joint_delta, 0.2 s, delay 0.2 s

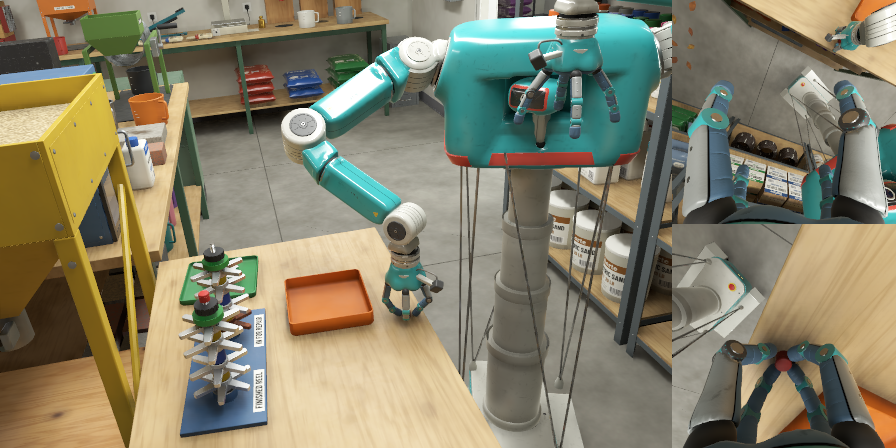R joints 49 59 -84 108 61 -64 152, 359 -289 862, 1 -1 -100, 7 -100 1, 20, tips 0 -20 121, 15 0 120, 0 14 120, -15 0 120. L joints 111 24 -68 75 -70 101 -13, 419 -18 1305, 0 0 -100, 0 -100 0, 126, tips 0 73 123, 73 0 123, 0 -73 123, -73 0 123. Torso joints 592. Base. Camera 1358 -209 1597, -87 -19 -46, -17 98 -8

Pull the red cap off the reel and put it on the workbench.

R502502501504501497501514t500497503i511500504m500511504r489500504 B500500500
